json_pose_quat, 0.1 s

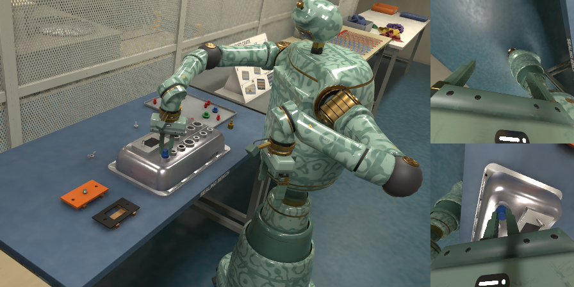R 524 42 123, 0 -1 -100, 98 -20 0, 16. L 293 382 211, 0 0 -100, 0 -100 0, 110. Base. Camera 729 1237 839, -26 -84 -48, -97 21 15
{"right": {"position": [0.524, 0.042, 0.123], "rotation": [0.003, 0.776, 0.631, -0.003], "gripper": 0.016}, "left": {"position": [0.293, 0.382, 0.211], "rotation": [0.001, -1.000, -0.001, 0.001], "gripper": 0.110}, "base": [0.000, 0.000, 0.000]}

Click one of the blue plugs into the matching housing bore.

{"right": {"position": [0.525, 0.042, 0.120], "rotation": [0.001, 0.775, 0.632, -0.002], "gripper": 0.000}, "left": {"position": [0.294, 0.383, 0.211]}}
